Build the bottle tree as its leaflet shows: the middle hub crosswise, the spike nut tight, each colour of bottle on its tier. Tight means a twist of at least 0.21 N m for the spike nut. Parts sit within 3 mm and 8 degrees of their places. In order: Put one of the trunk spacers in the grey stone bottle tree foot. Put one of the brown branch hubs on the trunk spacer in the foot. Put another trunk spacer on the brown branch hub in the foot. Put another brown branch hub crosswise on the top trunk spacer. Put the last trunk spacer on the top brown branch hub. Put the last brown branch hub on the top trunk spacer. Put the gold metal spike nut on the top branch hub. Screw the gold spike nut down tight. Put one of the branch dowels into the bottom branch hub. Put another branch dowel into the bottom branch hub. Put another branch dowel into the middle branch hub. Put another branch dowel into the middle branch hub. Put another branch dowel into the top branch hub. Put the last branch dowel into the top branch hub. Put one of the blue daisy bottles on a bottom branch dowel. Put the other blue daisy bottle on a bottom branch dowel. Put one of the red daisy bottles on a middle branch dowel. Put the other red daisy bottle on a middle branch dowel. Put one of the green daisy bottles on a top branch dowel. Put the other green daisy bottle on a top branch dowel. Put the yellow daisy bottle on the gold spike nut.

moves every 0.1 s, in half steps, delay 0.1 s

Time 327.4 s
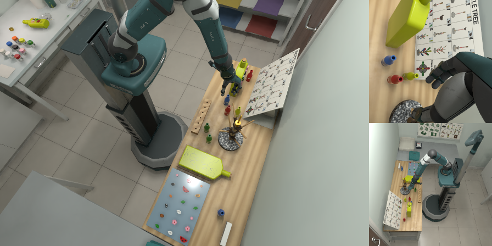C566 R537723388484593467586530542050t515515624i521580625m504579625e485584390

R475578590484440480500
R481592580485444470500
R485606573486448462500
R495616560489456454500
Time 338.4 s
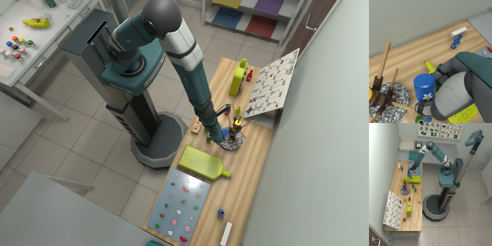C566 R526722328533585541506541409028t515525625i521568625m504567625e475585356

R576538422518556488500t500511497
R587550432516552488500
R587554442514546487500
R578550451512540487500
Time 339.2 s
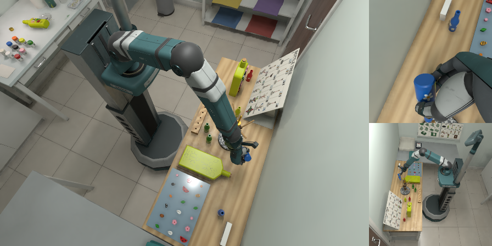C566 R555739308564572527463560429028t515525624i521568625m504567625e489613346

Rt501508499i500494499m500498500
hold
hold
R502500500500496504500
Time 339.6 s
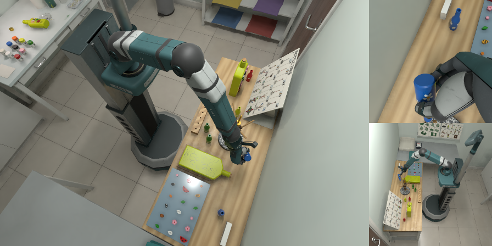C566 R555740308565571527464560429028t515524625i521568625m504567626e489614346

R502502500501492506500
R502502502501490508500
R502502502501488508500
R502502502501488510500
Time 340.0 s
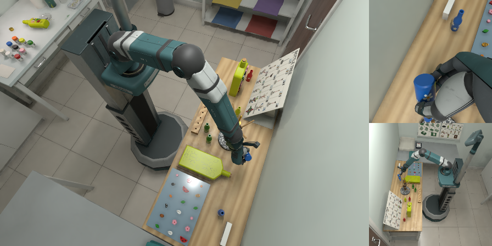C566 R556740308560574531465559427028t515525625i521568625m504567626e489614346

R502502502503488508500
R502504504501490506500
R499508510502492504500
R496514516
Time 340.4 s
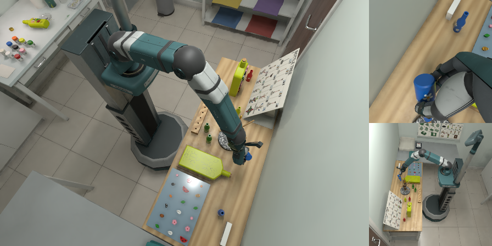C566 R556741309553577536468558425028t515525625i521568625m504567626e490616346

R495520522
R492530531
R489538541500498498500
R488542547
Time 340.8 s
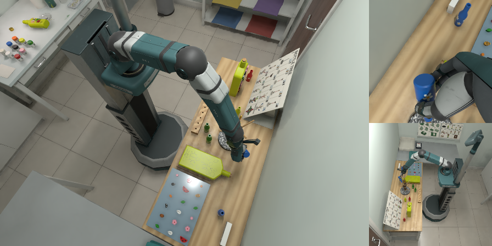C566 R554747315552577538469558425028t515524625i521568625m504567626e491618347

R489540543500498498500
R492532533
R493522523
R497510512
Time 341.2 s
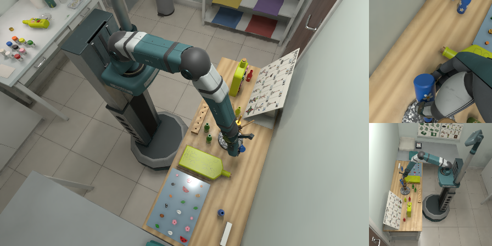C566 R552755323552576538470558424028t515524625i521568625m504567626e494621349

R500502504
R500500502500500500500
hold
Rt501507499i499495499
Rt500502500i500498500m500499500
Rt500499500i500501500m500501500
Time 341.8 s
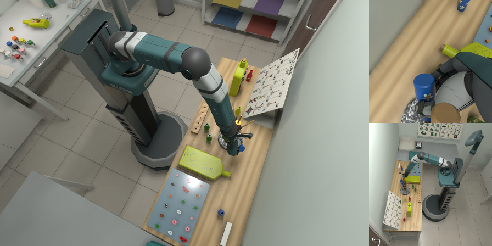C566 R552755324552576538471558424028t515524625i521568626m504567626e495622349

R498498500t500497500i500503500m500503500
R496496500t500495500i500505500m500506500
R487480490500502500500t500490499i500512499m500512499
R472466479500504502500t500492500i500509500
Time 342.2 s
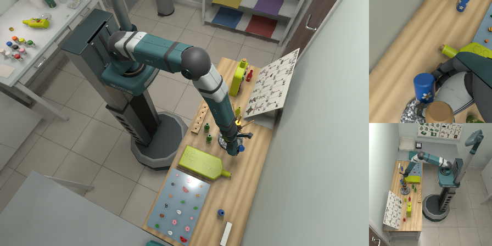C566 R551755324552576538470558424038t515520625i521573626m504572626e494621349

R454476464504498515500t500496500i500504500m500505500
R443496451509488523500
R440514429502488514500
R438526408488494497500
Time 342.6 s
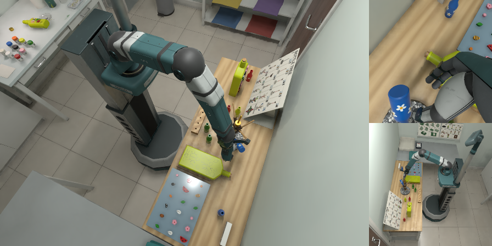C566 R541751315543580543467558425051t515514625i521579626m504579626e490617345

R440530396478500483500
R442528393469504476500
R444528393461506473500
R446528391457508473500
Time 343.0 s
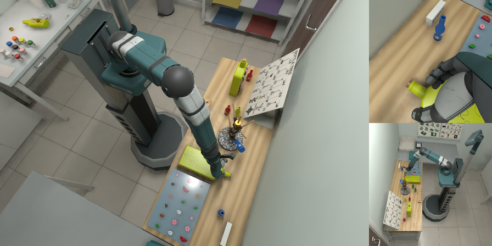C566 R529757293553580528473547416050t515514625i521579626m504579626e482622333

R447528389455508475500
R449530387454508479500
R457530386454506483500
R465530387457504487500
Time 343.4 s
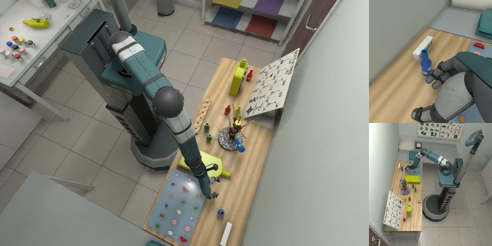C566 R520763269566575501475523406050t515514625i521579626m504579626e473635323

R478530395464502496500
R493528409474498501500
R504520432485496506500
R511512457495496507500
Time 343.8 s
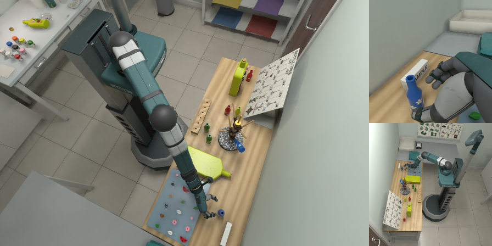C566 R517770248568572485477502403050t515514625i521579626m504579626e466653319

R507506477499498506500
hold
hold
hold
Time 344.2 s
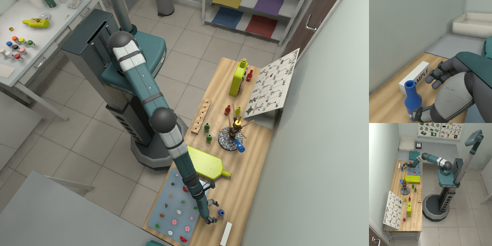C566 R518771244565574486478500402050t515514625i521579626m504579626e466658319

R510514497500498500500
R521528494
R525536495500498500500
R525534497500498500500
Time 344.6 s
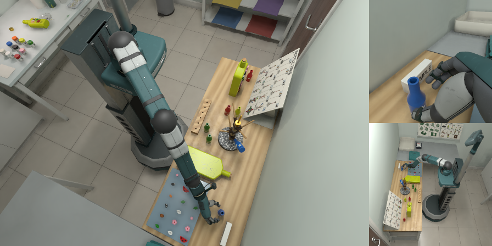C566 R521775243565574487479501402050t515514625i521579626m504579626e466663320

R518526498498498500500
R512518497498498500500
R506510497
hold
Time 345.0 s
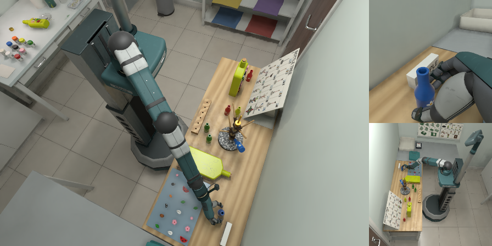C566 R525780242566574487481500402050t515514625i521579626m504579626e466673324

hold
hold
Rt500507500i500495500m501494500
hold
Rt500506500i500494500m500494500
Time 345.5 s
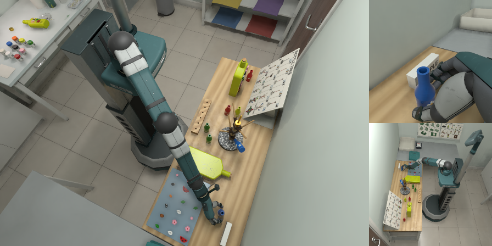C566 R525780242566574487481500402044t515518625i521577626m504576626e465674324

Rt500505500i500494500m500494500
Rt500505500i500494500m500494500
Rt500505500i500494500m500494500
Rt500505500i500494500m500494500
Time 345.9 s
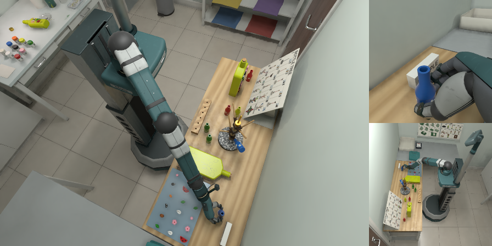C566 R525780242566574487481500402031t515523625i521569626m504569626e465674324

Rt500502499i500498499m500499499
Rt500506498i499497499m500498499
Rt500507498
R500490502500498504500
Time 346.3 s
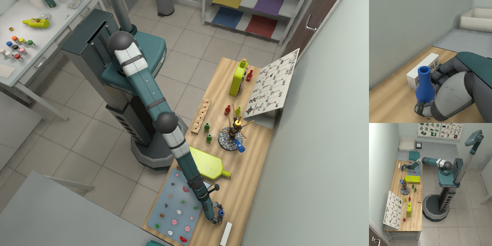C566 R525780242566574487481500402029t515524624i521568625m504567626e465674324

R501472506497492510500
R503464512491482521500
R504470521486468535500
R505480525483460544500
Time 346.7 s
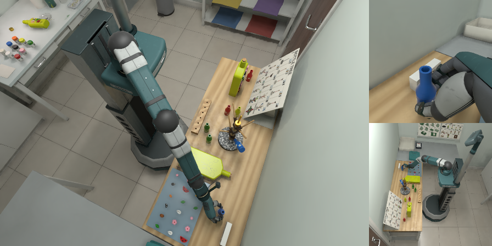C566 R525775244558581490491494401028t515524624i521568626m504568626e467666322

R507488525483456546500
R509492525483454546500
R511498525483452546500
R509502523483452546500
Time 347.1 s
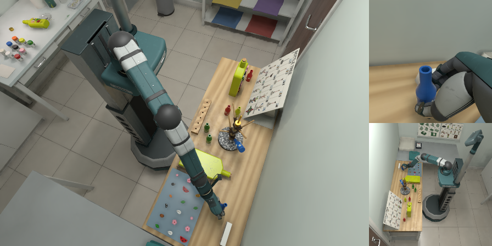C566 R525773249530595492528483405028t515524624i521568626m504568626e470657322

R509504523483450544500
R509506523483450544500
R509510523485450543500
R508514521485450541500
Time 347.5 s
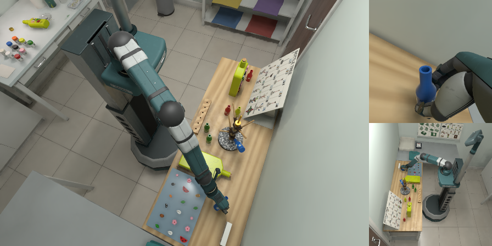C566 R525775254501599485565488425028t515524624i521568626m504568626e473655323

R508518521486454537500
R504526517491466525500
R503538506
R502538500504502500500
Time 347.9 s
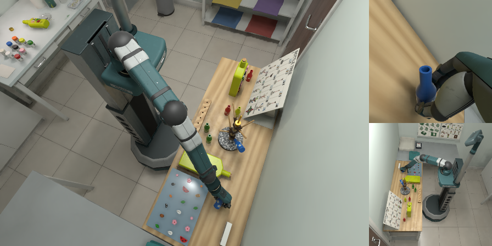C566 R526779257485595475585500447028t515524624i521568626m504568626e475657325

R500524498509512495500
R498512498511516491500
R498506498511518489500
R498504498511520489500
